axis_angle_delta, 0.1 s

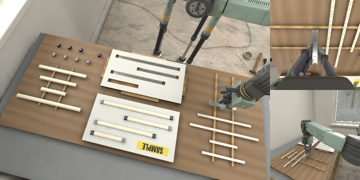R 633 223 80, 1 0 -100, 100 8 1, 16. Base. Camera 947 -102 737, -36 -9 -93, -30 95 3

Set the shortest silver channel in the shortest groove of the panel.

position: 0.3 -5.1 0.9; rotation: -0.60 0.72 -0.35 0.2; gripper: 1.0
base: 0.0 0.0 0.0
